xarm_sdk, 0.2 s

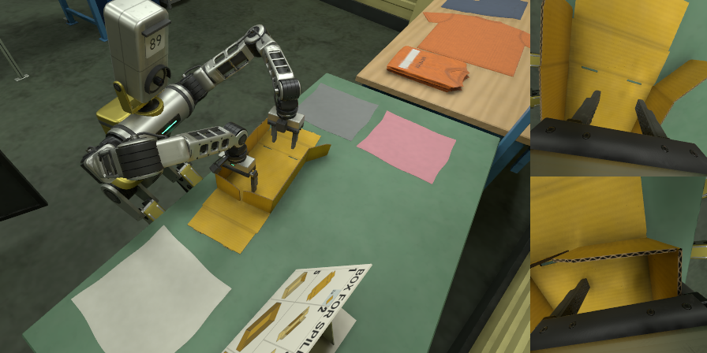R 368 0 834, 2 0 -100, -100 6 -2, 108. L 448 180 905, 0 -1 -100, 100 1 0, 62. Base. Camera 729 -552 1622, -28 59 -76, 89 45 2
right.set_servo_cartesian([368.4, -0.4, 833.6, -178.8, 0.3, -93.2])
right.set_gripper_position(833)
left.set_servo_cartesian([447.7, 180.1, 904.6, 180.0, 0.3, 90.4])
left.set_gripper_position(479)
base.move(0.0, 0.0, 0.0)

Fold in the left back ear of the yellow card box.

right.set_servo_cartesian([369.0, -0.7, 822.0, -180.8, 0.1, -93.2])
right.set_gripper_position(809)
left.set_servo_cartesian([482.6, 196.5, 921.7, 180.0, 0.3, 88.6])
left.set_gripper_position(379)
base.move(-0.1, 0.0, 0.0)
